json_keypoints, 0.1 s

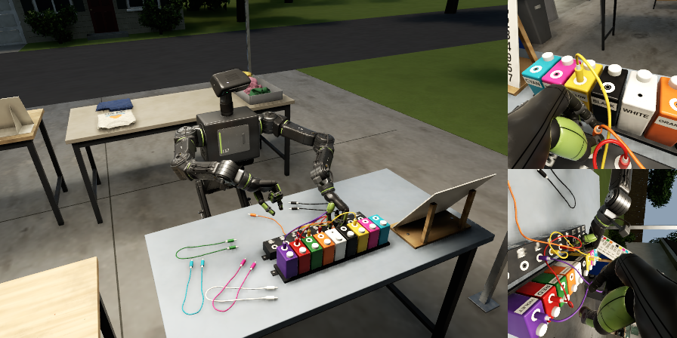R 692 -55 223, 65 26 -72, -37 93 0, 13, tips 15 27 124, 15 67 125, 6 43 74, -10 40 66, -22 39 59. L 702 195 64, 34 -41 -85, -76 -65 0, 2, tips 15 -33 124, 16 -56 125, 6 -44 71, -10 -40 63, -21 -39 57. Base. Camera 1576 -479 935, -81 32 -49, 39 92 -4
{"right": {"points": [614.2, -85.6, 309.5, 697.6, -69.7, 223.2, 685.6, -39.4, 223.3], "thumb": [14.7, 27.4, 124.0], "index": [15.0, 66.7, 125.3], "middle": [6.3, 43.3, 73.8], "ring": [-10.0, 40.1, 66.1], "little": [-21.7, 39.4, 59.2]}, "left": {"points": [661.1, 243.6, 165.2, 694.1, 187.8, 63.6, 710.7, 201.9, 63.7], "thumb": [14.9, -33.1, 123.9], "index": [16.0, -56.2, 125.4], "middle": [6.5, -43.7, 71.5], "ring": [-9.9, -40.0, 63.5], "little": [-21.0, -39.4, 56.9]}, "base": [0.0, 0.0, 0.000]}

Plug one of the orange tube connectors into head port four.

{"right": {"points": [614.0, -85.6, 309.6, 697.5, -69.7, 223.3, 685.5, -39.4, 223.4], "thumb": [14.8, 27.0, 124.1], "index": [14.8, 66.4, 125.2], "middle": [6.2, 43.5, 73.2], "ring": [-10.0, 40.0, 66.0], "little": [-21.2, 39.4, 58.5]}, "left": {"points": [661.0, 243.3, 165.2, 694.6, 188.1, 63.6, 709.9, 201.0, 63.6], "thumb": [17.2, -47.9, 118.9], "index": [19.1, -40.3, 119.5], "middle": [6.5, -43.7, 69.1], "ring": [-10.0, -40.3, 61.3], "little": [-20.4, -39.3, 55.7]}}
